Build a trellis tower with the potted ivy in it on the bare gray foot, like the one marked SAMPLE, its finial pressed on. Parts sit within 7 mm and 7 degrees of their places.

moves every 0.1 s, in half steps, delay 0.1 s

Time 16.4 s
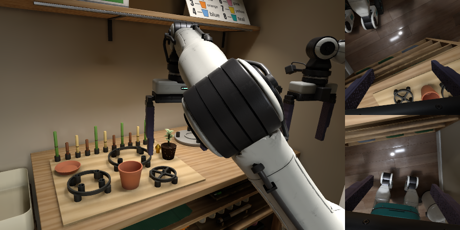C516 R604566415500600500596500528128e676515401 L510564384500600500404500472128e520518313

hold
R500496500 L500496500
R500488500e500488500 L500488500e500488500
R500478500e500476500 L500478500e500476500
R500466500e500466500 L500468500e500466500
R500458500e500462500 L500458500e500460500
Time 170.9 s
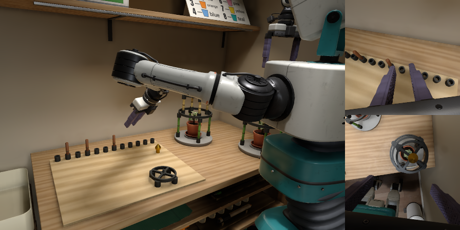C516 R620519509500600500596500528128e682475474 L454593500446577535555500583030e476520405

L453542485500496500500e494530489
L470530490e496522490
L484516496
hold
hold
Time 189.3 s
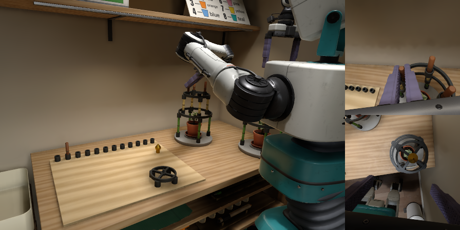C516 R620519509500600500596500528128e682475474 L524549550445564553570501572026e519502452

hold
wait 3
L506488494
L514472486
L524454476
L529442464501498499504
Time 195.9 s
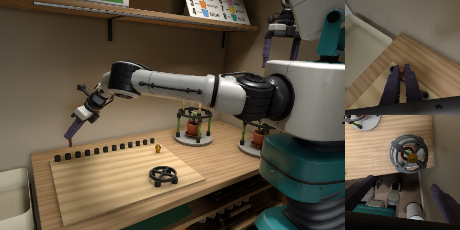C516 R620519509500600500596500528128e682475474 L405590477438577518528500596011e474522397

L585432533500536500500
L589436534500536500500
L591438536499538499500
L591440536499538499500
L592442537500538497500e501490484
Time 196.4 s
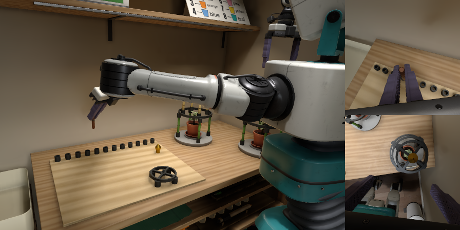C516 R620519509500600500596500528128e682475474 L426574486446576536556500583011e473521387

L595444537501536499500e503482491
L597446536500534500500e503482500
L597446539499534499500
L597450539499532499500
L598452540500528500500
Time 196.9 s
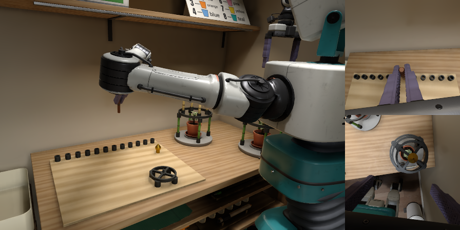C516 R620519509500600500596500528128e682475474 L452558496461577551580500560011e474516387

L598452540500526500500
L598454540499526499500
L598458540501524499500
L598460543501522499500e515462542
L598462543500518500500e519458546
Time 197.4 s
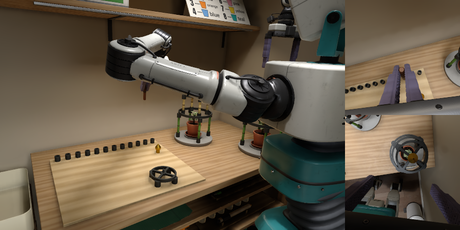C516 R620519509500600500596500528128e682475474 L479546507475577559592500539011e477508397

L599464544500516500500e523460553
L599468547500516500500e526464556
L598472548501514499500e532464559
L598476548501512499500e536466560
L598480551501510499500e543470567
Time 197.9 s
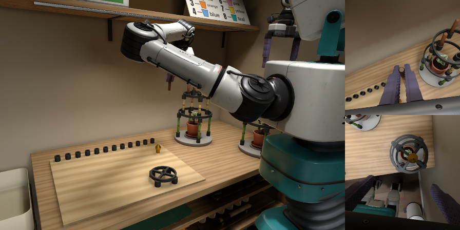C516 R620519509500600500596500528128e682475474 L507537519483577562597500526011e485498414

L597486556500510500500e549472567
L594496558500508500500
L588504558501506499500
L576514554503504500500
L560522547503504500500
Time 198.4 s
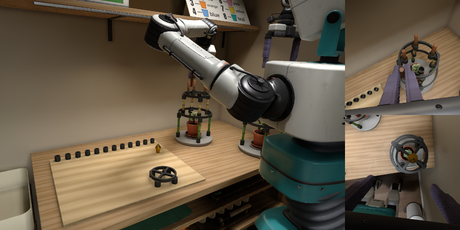C516 R620519509500600500596500528128e682475474 L532536535488577563598500519011e499493432

L539528535
L520528520500502500500
L506518508
L501506501
hold
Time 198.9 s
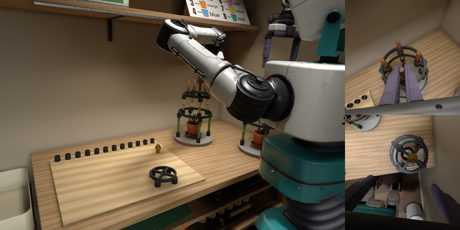C516 R620519509500600500596500528128e682475474 L539542542489577563599500517011e503495438

hold
L500506500
L500512500499500499500
L499518499
L499518499
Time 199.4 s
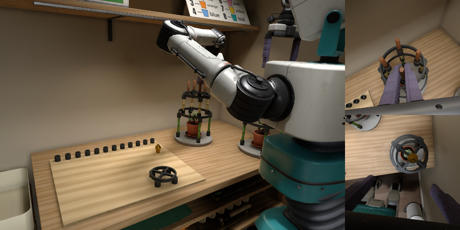C516 R620519509500600500596500528128e682475474 L539544542489577563599500517011e503496438

L500522500
L501522501
L500520500
L500516500
L500510500
